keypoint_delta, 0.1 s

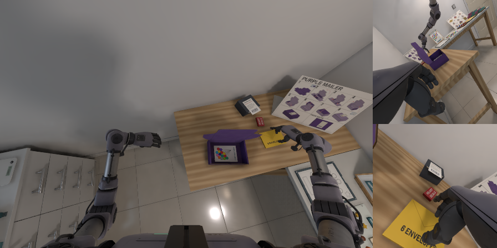R 597 788 227, -1 100 4, -24 -4 97, 61, tips 15 6 125, 26 102 126, 5 62 126, -13 69 122, -31 59 110. L -191 735 148, 26 96 1, -96 26 -2, 42, tips 15 -19 125, 23 -75 126, 5 -75 125, -13 -75 122, -34 -76 109. Base. Head 0 69. Camera 856, 0 93 36, 100 0 0

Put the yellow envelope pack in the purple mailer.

R500500500498500507502500493t500505500i500501500m500494500r501494500l501494500 L500500500504499500496502499t500500500i500500500m500499500r500500500l500500500 E500500
